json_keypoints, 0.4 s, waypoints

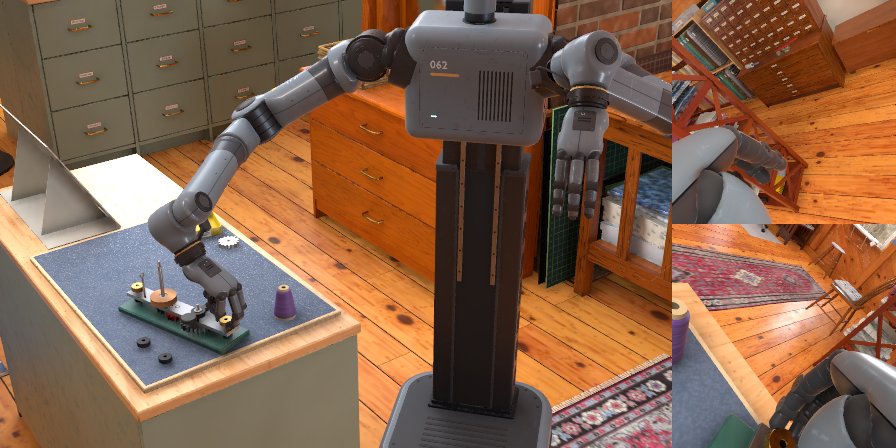R 500 -429 72, 0 0 -100, 33 95 0, 18, tips 17 30 123, 25 65 124, 6 65 124, -14 43 56. L 565 218 443, 0 1 -100, -100 1 0, 96, tips 17 13 122, 29 -106 123, 6 -107 125, -18 -107 121. Base. Camera 1977 253 1094, -85 -26 -45, -27 96 -3
{"right": {"points": [500.4, -429.8, 192.5, 493.6, -447.5, 72.4, 506.1, -411.4, 72.5], "thumb": [17.4, 30.0, 123.1], "index": [25.1, 64.7, 124.4], "middle": [5.6, 64.7, 123.7], "ring": [-13.5, 42.7, 56.5]}, "left": {"points": [564.8, 216.8, 562.5, 506.6, 218.4, 442.6, 622.6, 217.5, 442.4], "thumb": [16.9, 12.7, 122.0], "index": [29.1, -106.0, 123.5], "middle": [5.6, -106.9, 124.6], "ring": [-18.0, -107.0, 121.0]}, "base": [0.0, 0.0, 0.000]}

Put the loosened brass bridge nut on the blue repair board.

{"right": {"points": [496.6, -431.1, 245.2, 492.0, -441.8, 125.2, 500.1, -419.7, 125.2], "thumb": [18.8, 46.0, 118.1], "index": [24.6, 58.2, 122.0], "middle": [5.6, 58.7, 121.6], "ring": [-13.4, 42.3, 56.8]}, "left": {"points": [564.9, 217.0, 562.4, 506.6, 218.6, 442.5, 622.6, 217.7, 442.3]}}
